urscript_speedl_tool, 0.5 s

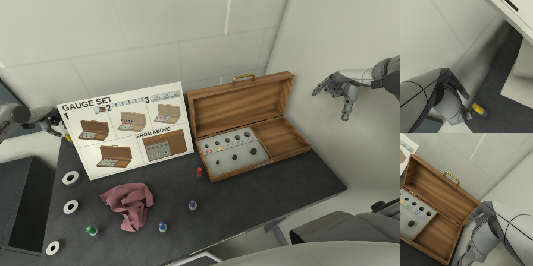R 406 387 440, 0 100 0, -31 0 95, 74, tips 9 -10 133, 17 112 134, 7 47 80, -11 43 72. L -565 571 491, 1 100 3, -19 3 -98, 12, tips 15 -31 134, 17 -70 135, 7 -47 80, -11 -43 72. Base. Head -18 50. Camera 669, 0 77 64, 100 0 0

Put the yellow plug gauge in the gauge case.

speedl(in_tool([0.000, 0.000, 0.000, 0.00, 0.00, 0.00]), a=5) # right
rq_move(74) # right
set_thumb([0.000, 0.000, 0.000]) # right
set_index([0.000, 0.000, 0.000]) # right
set_middle([0.000, 0.000, 0.000]) # right
set_ring([0.000, 0.000, 0.000]) # right
speedl(in_tool([0.006, 0.002, 0.060, 0.02, 0.01, 0.00]), a=5) # left
rq_move(226) # left
set_thumb([0.000, 0.000, 0.000]) # left
set_index([0.000, 0.000, 0.000]) # left
set_middle([0.000, 0.000, 0.000]) # left
set_ring([0.000, 0.000, 0.000]) # left
set_base([0.000, 0.000, 0.000])
set_head([0.00, 0.00])
